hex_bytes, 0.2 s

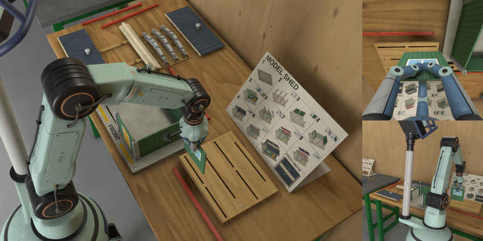R 45 1036 660, 4 100 2, 1 -2 100, 1, tips 0 -8 145, 6 2 145, -10 5 146. Base. Camera 1218, 0 81 59, 100 0 0

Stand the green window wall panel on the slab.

873874666800800800E8B800800800800800800800800800800800800
